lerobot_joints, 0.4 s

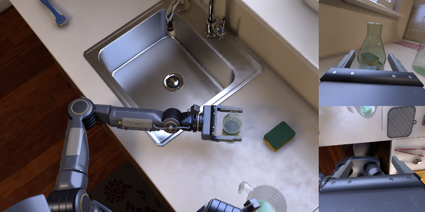R joints -21 3 12 79 -18 108 29, 337 -170 363, 0 0 -100, 0 -100 0, 110. L joints 52 83 76 95 114 1 -33, 660 96 113, 73 -68 0, -68 -73 0, 92. Torso joints 532. Camera 188 -294 1523, 20 39 -90, 79 -60 -9
{"right_j1.pos": -21.1, "right_j2.pos": 2.6, "right_j3.pos": 11.6, "right_j4.pos": 79.4, "right_j5.pos": -18.3, "right_j6.pos": 108.3, "right_j7.pos": 28.5, "right_grip.pos": 100, "left_j1.pos": 51.6, "left_j2.pos": 82.9, "left_j3.pos": 76.0, "left_j4.pos": 94.7, "left_j5.pos": 114.3, "left_j6.pos": 1.0, "left_j7.pos": -33.4, "left_grip.pos": 84, "t1.pos": 532.2}

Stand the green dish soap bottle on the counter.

{"right_j1.pos": -21.1, "right_j2.pos": 2.5, "right_j3.pos": 11.7, "right_j4.pos": 79.5, "right_j5.pos": -18.3, "right_j6.pos": 108.3, "right_j7.pos": 28.5, "right_grip.pos": 100, "left_j1.pos": 60.8, "left_j2.pos": 83.6, "left_j3.pos": 79.8, "left_j4.pos": 102.3, "left_j5.pos": 112.5, "left_j6.pos": -2.3, "left_j7.pos": -33.7, "left_grip.pos": 100, "t1.pos": 532.2}
